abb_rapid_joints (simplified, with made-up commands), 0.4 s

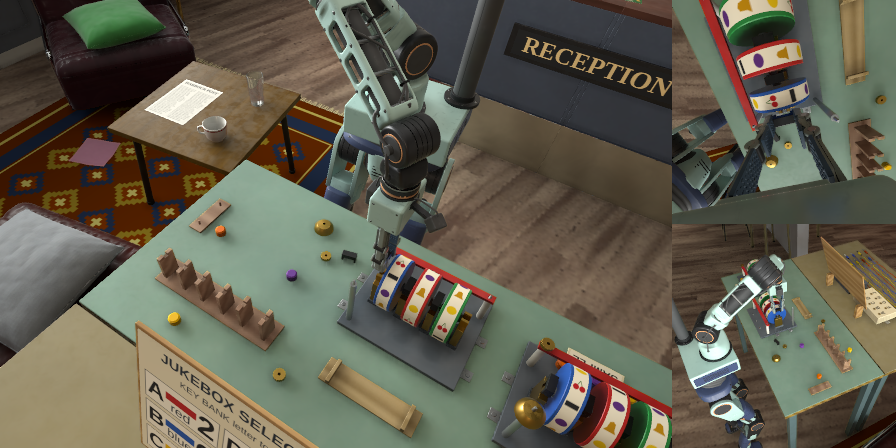R joints 32 43 69 117 -50 57 -23, 422 152 159, -1 0 -100, 100 -8 -1, 33. Torso joints 424. Base. Camera 941 279 855, -59 -27 -76, -46 88 5
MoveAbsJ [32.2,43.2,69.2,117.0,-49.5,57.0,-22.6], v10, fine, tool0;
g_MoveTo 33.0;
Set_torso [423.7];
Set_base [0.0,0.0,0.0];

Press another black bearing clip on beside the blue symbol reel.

MoveAbsJ [29.6,45.0,65.7,117.7,-52.4,54.2,-20.5], v80, fine, tool0;
g_MoveTo 23.7;
Set_base [0.1,0.1,0.0];
